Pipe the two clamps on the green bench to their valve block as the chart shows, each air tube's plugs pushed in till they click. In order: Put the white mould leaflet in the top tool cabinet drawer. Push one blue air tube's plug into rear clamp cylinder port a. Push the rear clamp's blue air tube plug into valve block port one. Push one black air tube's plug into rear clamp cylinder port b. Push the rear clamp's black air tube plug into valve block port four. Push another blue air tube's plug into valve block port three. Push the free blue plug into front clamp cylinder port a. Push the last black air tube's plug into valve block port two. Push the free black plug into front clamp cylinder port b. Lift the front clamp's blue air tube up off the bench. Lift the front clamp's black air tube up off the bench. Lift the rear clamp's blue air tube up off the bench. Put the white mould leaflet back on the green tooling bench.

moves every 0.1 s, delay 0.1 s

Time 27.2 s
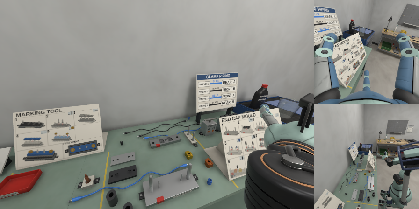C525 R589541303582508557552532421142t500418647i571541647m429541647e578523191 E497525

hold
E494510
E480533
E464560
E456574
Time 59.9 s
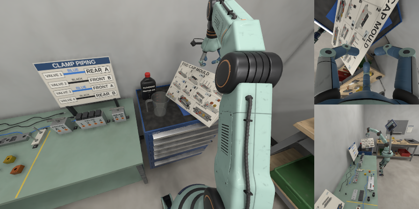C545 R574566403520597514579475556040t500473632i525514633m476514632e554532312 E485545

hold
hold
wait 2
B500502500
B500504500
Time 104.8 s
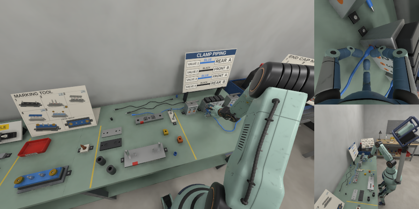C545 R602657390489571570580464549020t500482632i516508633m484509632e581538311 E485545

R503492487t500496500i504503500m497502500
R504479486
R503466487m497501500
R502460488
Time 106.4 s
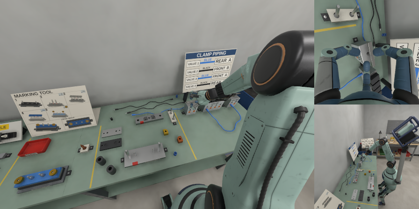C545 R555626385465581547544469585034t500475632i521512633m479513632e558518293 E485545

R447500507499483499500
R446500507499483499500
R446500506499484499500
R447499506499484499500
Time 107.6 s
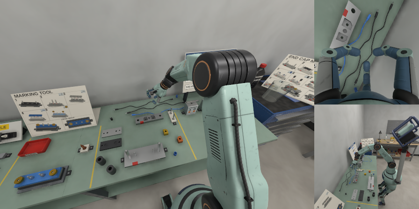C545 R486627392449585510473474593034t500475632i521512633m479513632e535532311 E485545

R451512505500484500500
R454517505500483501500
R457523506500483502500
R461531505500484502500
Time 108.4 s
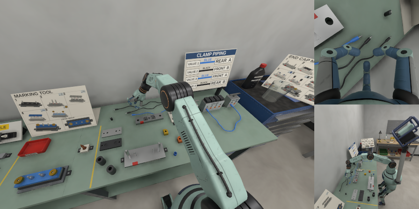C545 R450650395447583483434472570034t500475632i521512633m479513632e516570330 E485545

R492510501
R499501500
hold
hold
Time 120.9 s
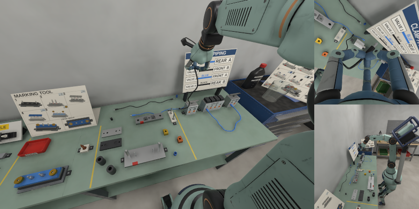C545 R553562379507586551593476529001t500490633i505502629m492506634e548507260 E485545

R553501496498514499500
R554501501499515499500
R556501504499515499500
R556500506499514499500
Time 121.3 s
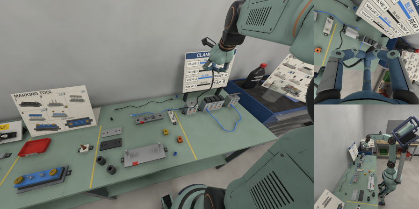C545 R577562378518587547597476509001t500490633i504502629m492506634e549507264 E485545

R556500506500514499500
R556500506500514499500
R556500506500514499500
R555501507500513499500
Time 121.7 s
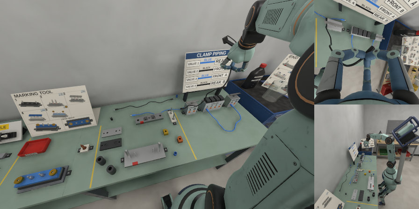C545 R598562380526587542597476491001t500490633i504502629m492506634e552509270 E485545

R554505507500512499500
R553508506500512500500
R551513506500510500500
R548518506499507500500
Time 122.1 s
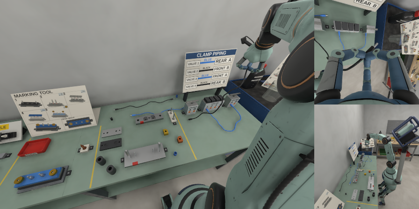C545 R624566383533587536593476473001t500490633i505502629m492506634e562514284 E485545

R546524506499506500500
R544529506499504500500
R542533505499502500500
R541537505499501501500
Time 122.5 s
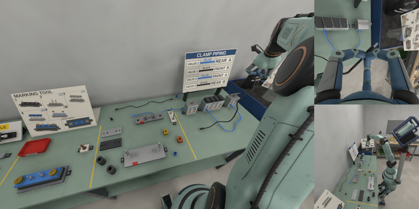C545 R641576385534588532592477468001t500490633i505502630m492506634e570519291 E485545

R538540506499499501500
R536543505499498501500
R534543505499497500500
R532544505500496500500
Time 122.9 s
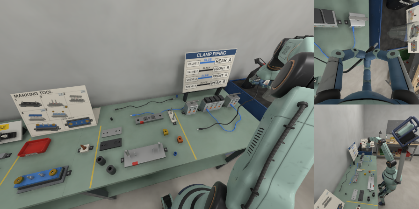C545 R659596388532590531593478470001t500490633i505502630m492506634e585531301 E485545

R529547504500494500500
R527548504501493499500
R525549503501492499500
R523550503501491499500
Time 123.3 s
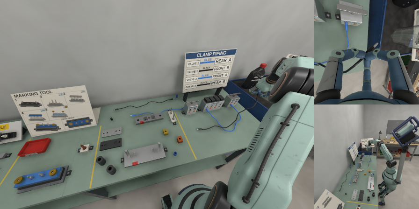C545 R670614389529590534595478478001t500490633i505502630m492506634e593539304 E485545

R523551503501490499500
R521549503501489499500
R516543502502488499500
R510534501503488499500
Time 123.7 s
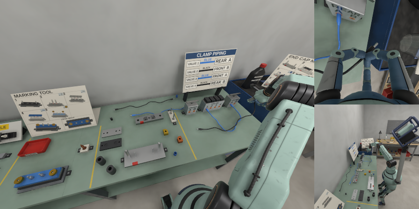C545 R679637391523589540597477495001t500490633i505502630m492506634e605554308 E485545

R504519500502492499500
Rt500509494i494497496m511492491
R500500500t500507495i496498498m509493492
hold
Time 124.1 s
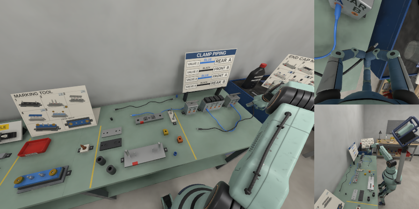C545 R680642391521588543597477501001t500490633i504502630m492506634e607557308 E485545

R500502500501499500500
R499509500502493500500
R498516499502487499500
R496519499503483499500
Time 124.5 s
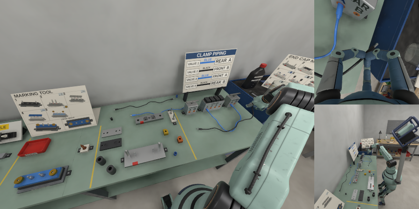C545 R680645391518587546597476507001t500490633i505502630m492506634e608558308 E485545

R493518498504482500500
R492515498505481500500
R492513498505481499500
R491513498504481499500
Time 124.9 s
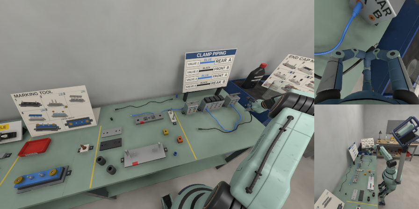C545 R676652390503583556590474534001t500490633i505502630m492506634e613563307 E485545

R491513498504481499500
R491513498504481500500
R491512499504482500500
R494507501503489500500
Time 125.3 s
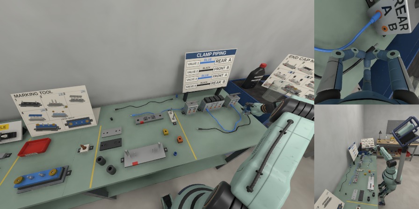C545 R672658390488580559577470556001t500490633i505502630m492506634e617569306 E485545

R497503502
hold
hold
hold
R498499510498500499500
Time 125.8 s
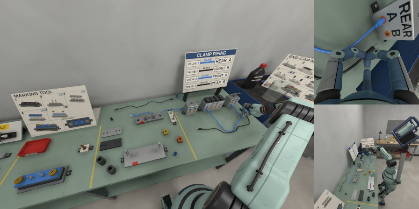C545 R671658390486579560576469558001t500490633i505502630m492506634e617570306 E485545

R495498519496500499500
R493498524495500499500
R494498522495500499500
R496499517
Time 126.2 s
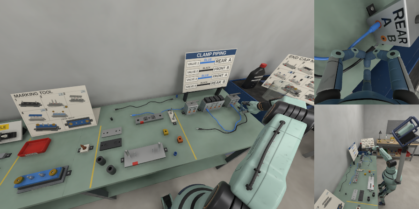C545 R669658398487582555575472560001t500490633i505502630m492506634e615576311 E485545

R498500510
R499501506
R500501505
R500502505
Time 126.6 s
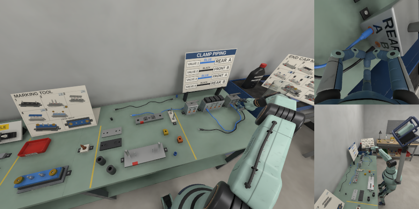C545 R668658402487583554575473560001t500490634i505502630m492506634e615580313 E485545

R500502504
Rt500508494i495497496m510493491
Rt500509494i494497496m511492490
Rt500510493i493496495m512491489
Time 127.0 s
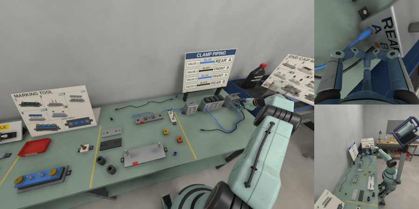C545 R668659403487583554575473560001t500490633i504502629m492506634e615582313 E485545

hold
R499500503t500511493i492496495m513491489
R498499505503500500500t500511492i491495494m514490488
R497499506507500501500
R497499507510500502500
R498499508511500503500
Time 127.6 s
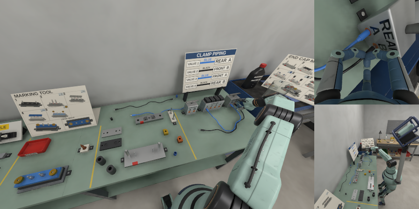C545 R668658404486580559575470558001t500489634i504502630m491506634e615580312 E485545

R497499510510500502500
R497500512508500502500
R496500513
R496501513
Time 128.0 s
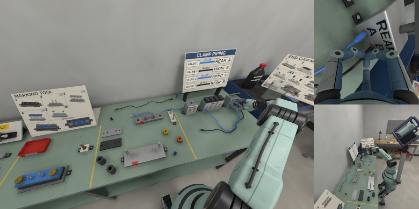C545 R667657407484571568576465554001t500488634i503501629m491505634e616581312 E485545

hold
hold
R497501506
R498501503
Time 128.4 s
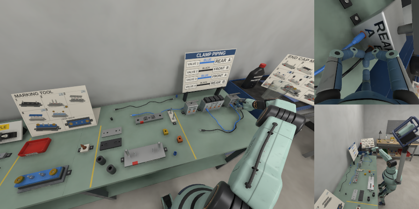C545 R667657407484571568576465554002t500488634i503501629m490504634e616581312 E485545

R499501500
R500501498
hold
hold
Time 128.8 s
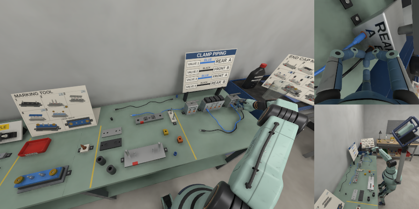C545 R667657406484571569576465554001t500489634i504502630m491505634e616579311 E485545

Rt500511492i494497495m513493489
Rt500507495i498499498m509495492
Rt500499497i506504501m500500496
Rt500493499i511507503m494503498
Rt500492500i511507503m493503499
Rt500492500m493503500
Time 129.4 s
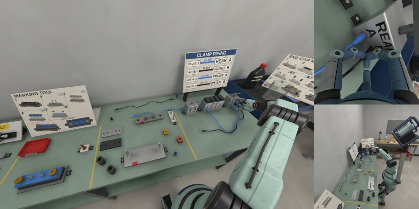C545 R667658406484571569577465554009t500487632i510506631m489507632e616579311 E485545

Rt500494500m497502500
Rt500495500m499501500
Ri502501501
hold
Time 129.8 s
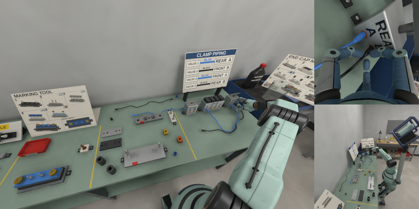C545 R668658406484571569577465554019t500482631i514509632m484509632e616579311 E485545

Rt500497502
hold
Ri502501501
R499500499t500495501i505503501m498501500
R500497494t500495501i506503501
R502493489t500493501i508504501m496502500
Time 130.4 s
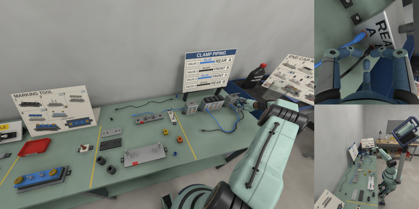C545 R667657405484571569577465554023t500480632i516510632m484510632e616579311 E485545

R503484482500499499500i504502500
R500476476499498499500t500494501m497502500
R491474475496495499500t500498500i499500499
R481479478493491498500t500501500i499500500
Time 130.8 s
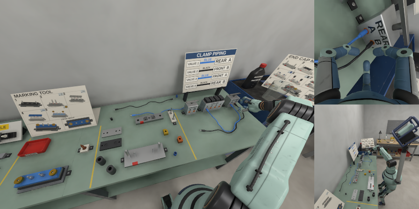C545 R667649396483572567574465557034t500473633i521512633m480512632e615566306 E485545

R472484480491488496500t500503499
R466489481490486496500t500502499i501500500m499501500
R462491480491484496500
R460493479492483497500
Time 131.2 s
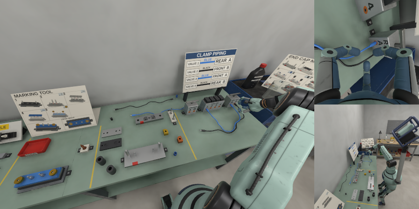C545 R655644388476580555562468572033t500475632i521512633m479512632e610556305 E485545

R458495478493483498500
R457498477495482498500
R456499476496481498500
R455500476496481498500
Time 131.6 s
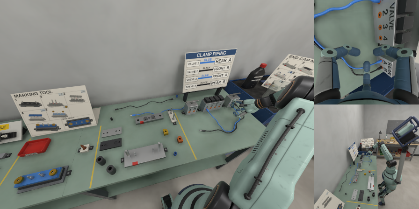C545 R634642376466585541537472589034t500475632i522512633m479513632e599542302 E485545

R455501476497481499500
R457503476498481499500
R459505478498481500500
R461507479498481500500
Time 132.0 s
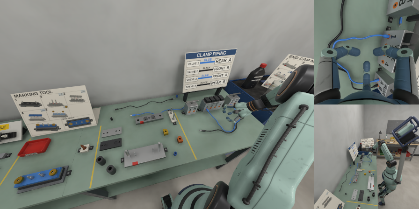C545 R616643365459587528511474596034t500475632i522512633m479513632e591535301 E485545

R464510480499481501500
R466512481500481502500
R469514482500481503500
R471515483500482504500
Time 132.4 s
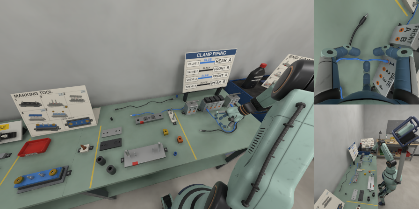C545 R602647358452586517488474596034t500475632i522512633m479513632e588533301 E485545

R473516484500482504500
R475515486500484503500
R484510491500490502500
R493505497
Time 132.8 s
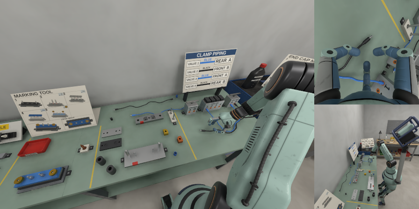C545 R591653350445583505466472590034t500475632i522512633m479513632e587535305 E485545

R499502500
hold
hold
R494508500500501500500i499500500m500499500
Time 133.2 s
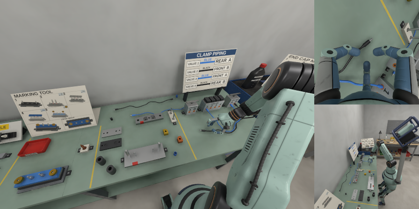C545 R590654350444583505466472590034t500475632i522512633m479513632e587536305 E485545

R487517499500502500500t500502499i496498498m503498498
R486520499500503500500t500504500i496498500m503498500
R489518500t500502499i497498498m503498498
R493516500500501500500t500502501i499499501m501499501
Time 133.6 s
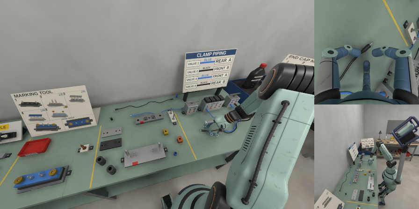C545 R586660350444583506469472591028t500478632i519511632m481511632e586537307 E485545

R497512500t500501500i497498499m503498499
R500508500t500501501i500500501m500500501
R500505500t500502499i496498499m503498499
R500503500t500500501i501501501m499501501
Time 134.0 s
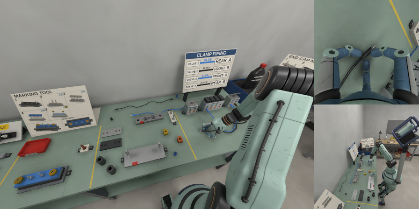C545 R584665350445583506469472591024t500479632i517510632m482510632e587540310 E485545

hold
hold
Rt500504501i496498501m504498501
Ri496498500m504498500
R500502501t500505500i496497500
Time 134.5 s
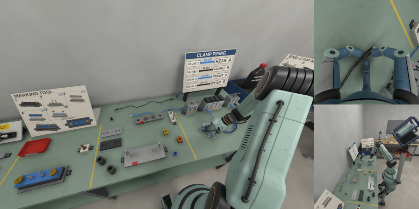C545 R584665350445583506469473591022t500481633i516509633m483510633e587540310 E485545

Rt500504500i495497500m504497500
Rt500504500m504497500
Rt500504500i498499500m504497500
Rt500504500i500500499m505498500
